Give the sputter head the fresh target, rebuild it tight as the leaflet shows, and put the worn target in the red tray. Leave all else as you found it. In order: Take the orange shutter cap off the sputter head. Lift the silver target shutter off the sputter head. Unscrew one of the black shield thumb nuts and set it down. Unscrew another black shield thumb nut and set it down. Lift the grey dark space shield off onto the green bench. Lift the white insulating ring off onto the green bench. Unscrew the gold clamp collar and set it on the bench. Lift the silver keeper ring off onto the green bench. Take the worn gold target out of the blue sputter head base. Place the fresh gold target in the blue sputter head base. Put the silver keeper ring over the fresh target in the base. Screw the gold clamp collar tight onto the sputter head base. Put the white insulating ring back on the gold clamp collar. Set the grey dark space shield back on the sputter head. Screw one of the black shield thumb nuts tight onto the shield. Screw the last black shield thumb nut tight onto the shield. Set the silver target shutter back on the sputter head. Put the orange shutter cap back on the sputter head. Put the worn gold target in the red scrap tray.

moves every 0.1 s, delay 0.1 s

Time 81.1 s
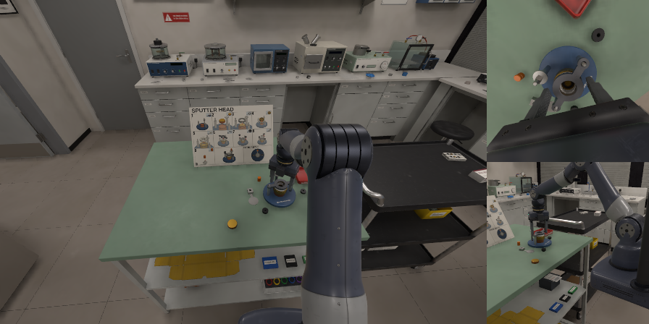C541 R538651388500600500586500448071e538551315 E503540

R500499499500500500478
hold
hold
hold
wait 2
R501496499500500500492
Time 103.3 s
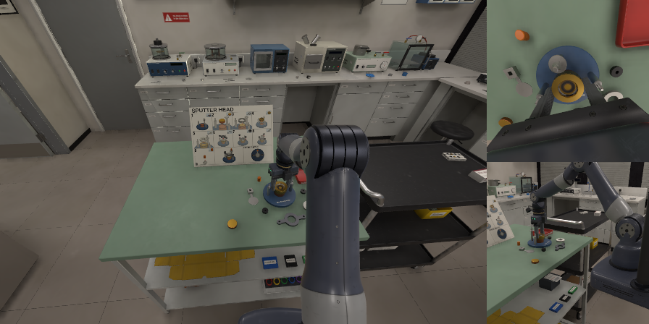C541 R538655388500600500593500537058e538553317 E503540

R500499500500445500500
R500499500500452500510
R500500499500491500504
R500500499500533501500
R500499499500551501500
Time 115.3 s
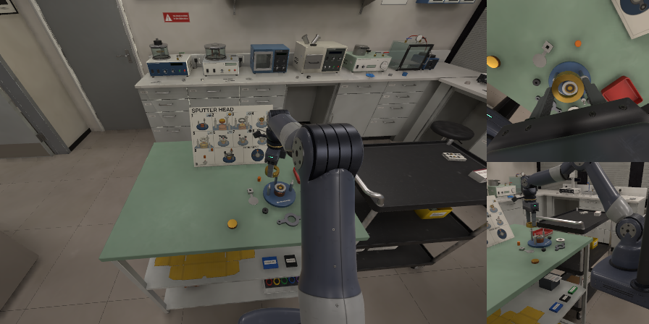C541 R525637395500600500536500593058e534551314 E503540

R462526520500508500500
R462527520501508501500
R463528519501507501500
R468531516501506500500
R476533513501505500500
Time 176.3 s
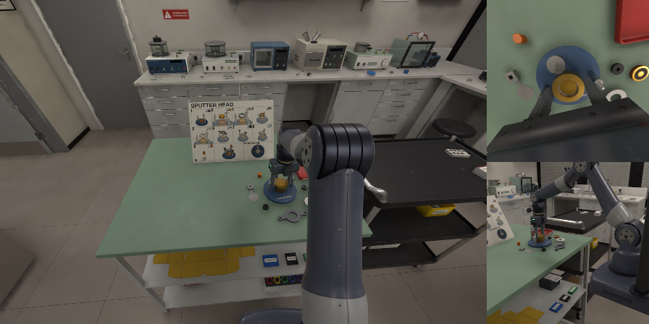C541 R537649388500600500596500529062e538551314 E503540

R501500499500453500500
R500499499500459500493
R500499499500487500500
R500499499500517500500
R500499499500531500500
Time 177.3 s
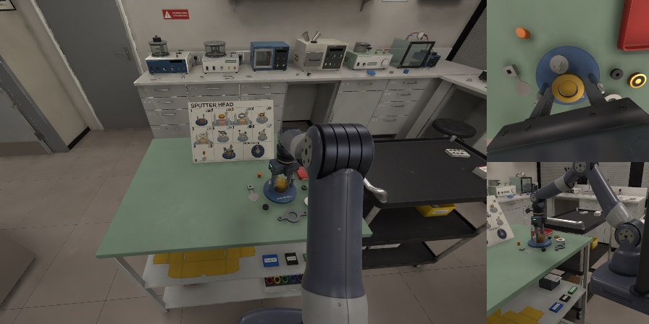C541 R538649388500600500597500526058e538551314 E503540

R500499499500517500500
hold
hold
R500499498500511500500
R500499498500522500500
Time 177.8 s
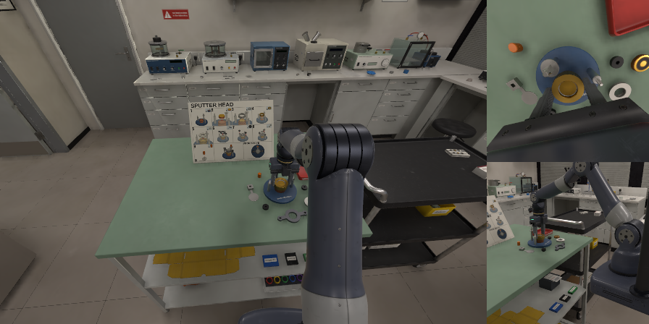C541 R538650388500600500600500504058e538551314 E503540

R500499498500526500500
R500499499500529500500
R500499499501528500500
R500499499501526500500
R500499499500516500500
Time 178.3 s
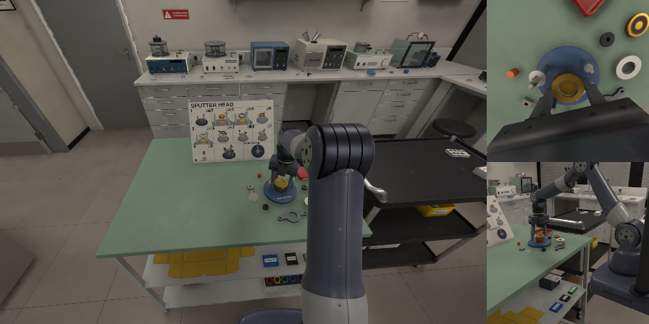C541 R538649388500600500590500457058e538551314 E503540

R500499499500506500500
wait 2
R500499500500502500492
hold
R500499500500504500500
R500499500500509500500
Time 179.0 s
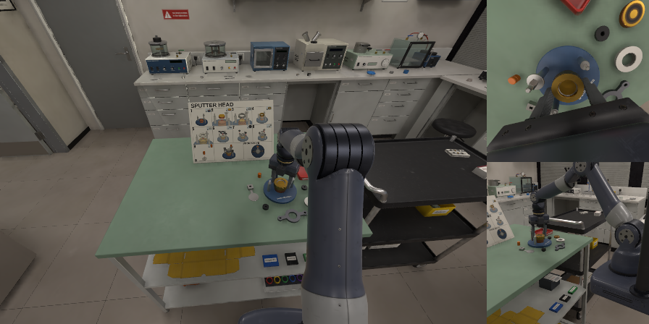C541 R537649388500600500586500449058e538551314 E503540

R500499499500510500500
R500499499500507500500
hold
hold
R500499499500502500510
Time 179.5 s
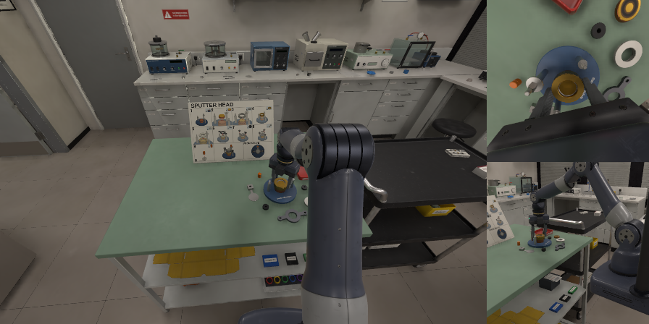C541 R538649388500600500582500442059e538551314 E503540

R500499499500502500507
hold
hold
R501495499
R501488499
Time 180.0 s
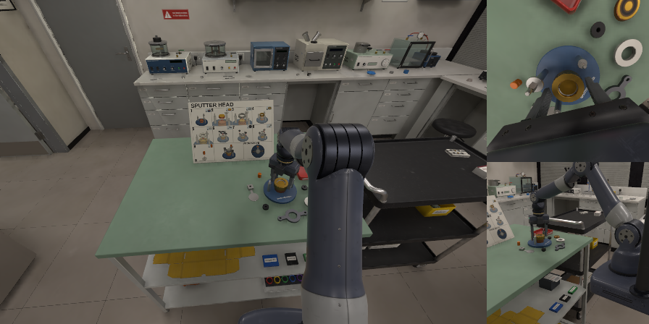C541 R537649388500600500581500441065e538551314 E503540

R505482497500498500500
R512480493500494500500
R521485488500490500500
R529495483500486500500
R534503481500484500503
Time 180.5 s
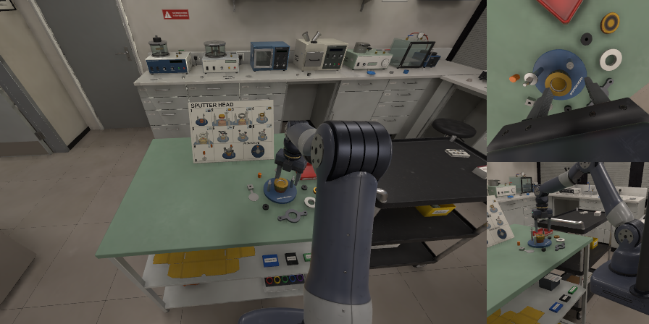C541 R544641384500600500587500450066e540547309 E503540

R534505481500483500500
R535509480500482500500
R534515480500483500500
R530521483500485500500
R522526487500489500500
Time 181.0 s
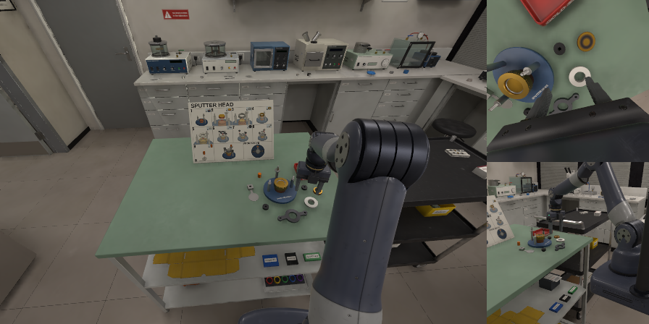C541 R563647374500600500598500481069e548544304 E503540

R513524492500494500500
R505517496
R501508499
R500502499500500499500
hold
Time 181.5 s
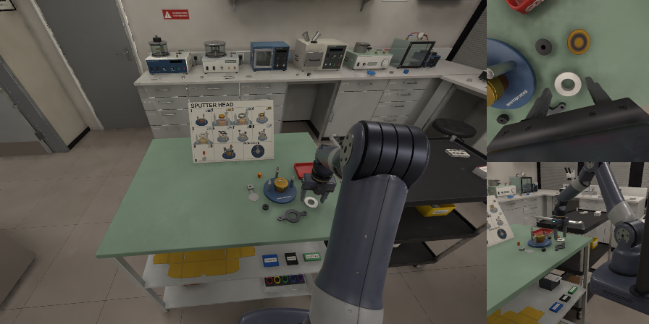C541 R567657372499600500599501489069e552547307 E503540

hold
hold
R500506499
R500511499500500500476
R500508499
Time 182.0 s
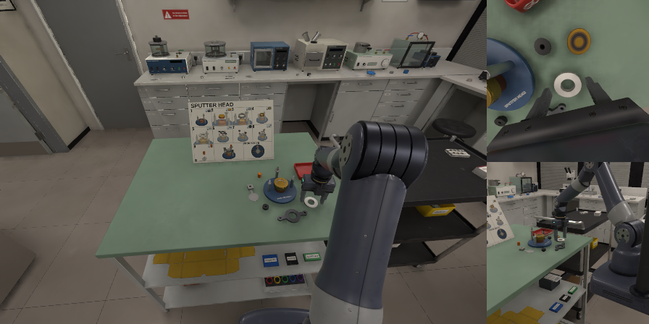C541 R567659371500600500599500489067e551547308 E503540

hold
hold
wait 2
R501500500500500500494
hold
hold
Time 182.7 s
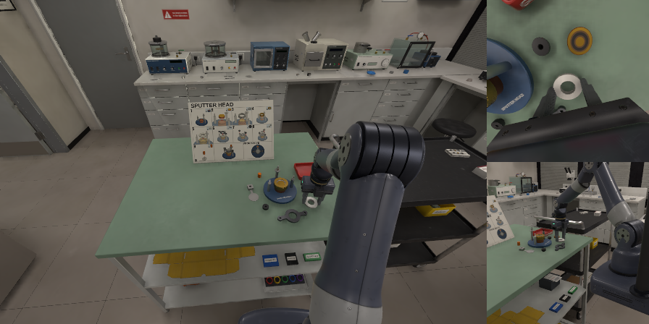C541 R567660372500600500599500489049e552548309 E503540

R500500499
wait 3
R500490499
R498479500
R491469505500504500500
R482464510500508500500
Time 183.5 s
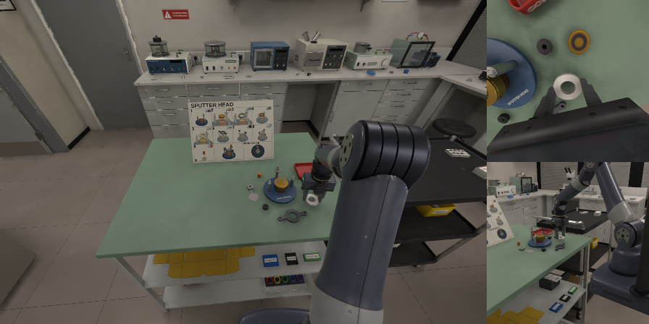C541 R567654372500600500599500488049e551546307 E503540

R470464516500512500500
R463468520500516500500
R458472522500518500500
R457478523501518501500
R462494520501515501500
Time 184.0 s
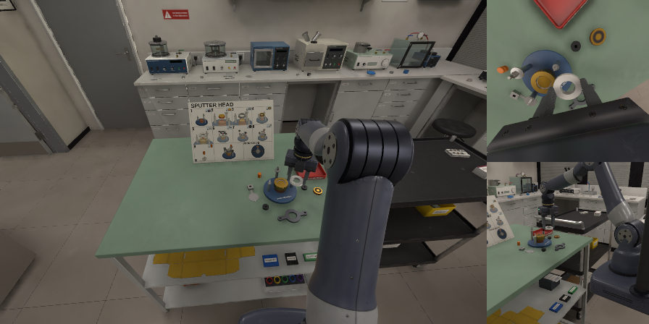C541 R548637382501600500592499461049e543544305 E502540

R469509516500513501500
R484519508500507500500
R495522502
R501515499
R501506499
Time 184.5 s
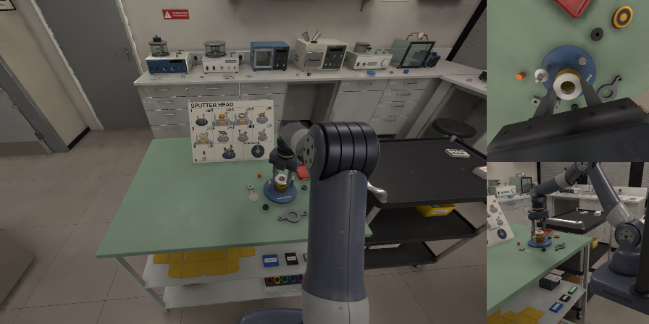C541 R537643388500600500585500448049e538549312 E503540

hold
hold
hold
R501504499
R501507498
R501505498
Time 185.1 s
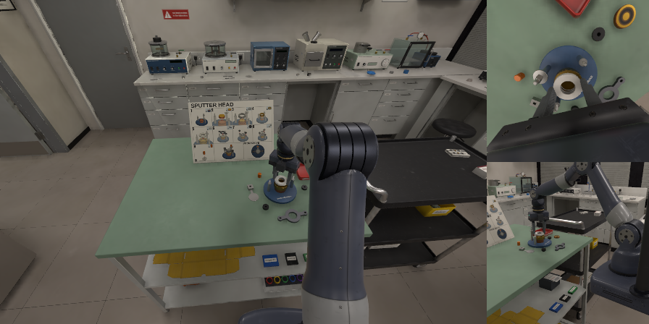C541 R537645388500600500585500448049e538550313 E503540

R501501499
hold
hold
R500499499
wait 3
R501499499500500500517
hold
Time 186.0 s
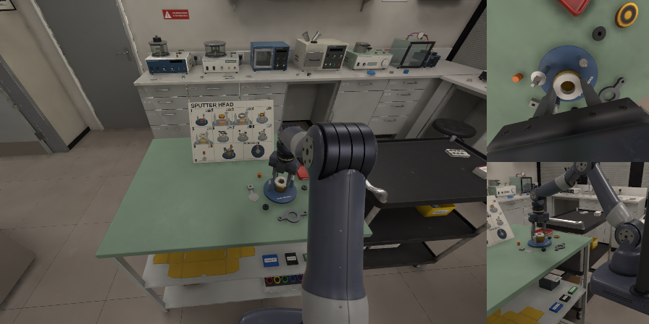C541 R537646388500600500585500448049e538550313 E503540

hold
hold
R500494499
R501481499
R502473497500496501505
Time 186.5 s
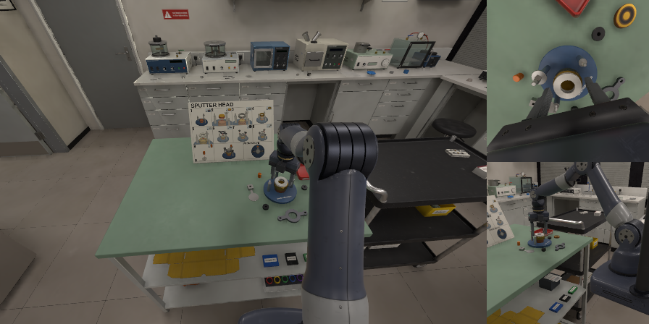C541 R537644387500600500585500448066e538549312 E503540

R503477490500487501500
R504489482500477500500
R506503476500468500500
R507511473500462500500
R507514471500460500500
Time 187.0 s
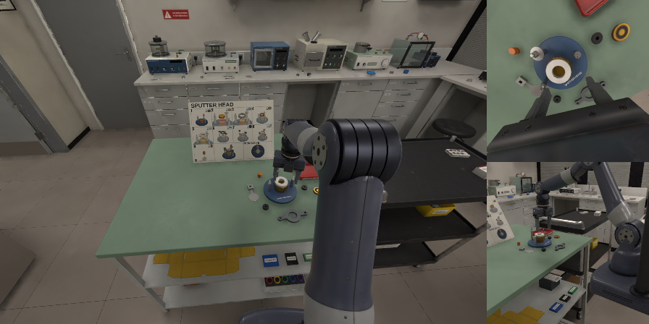C541 R540639379500600500599500486071e539544305 E503540

R507513471500460500500
R508513471500460500500
R508514471499460500500
R507514472499460500500
R506516474500463500500
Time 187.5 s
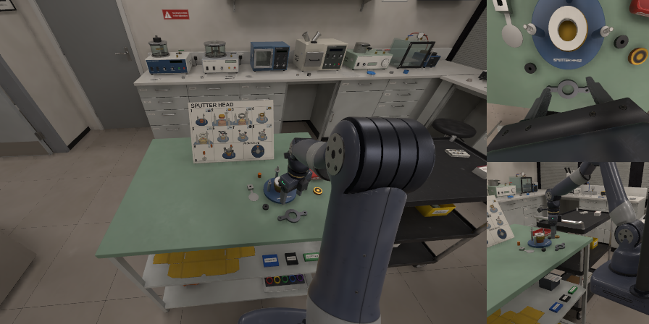C541 R544647364499600500581501559071e540539297 E503540

R506521479500470500500
R504523485500479500500
R502517492500490500500
R501510497
hold
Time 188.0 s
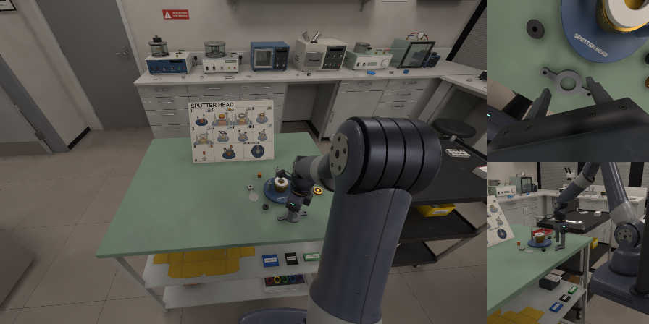C541 R546657356499600500552500586071e541539296 E503540

hold
hold
R500506499
R500513499500500500478
R501510500
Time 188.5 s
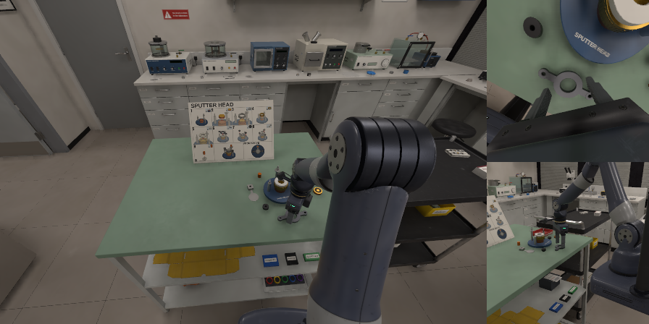C541 R546659356500600500552501586071e542540298 E503540

hold
hold
R500499499
hold
R500499499500500500492
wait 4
R500490500
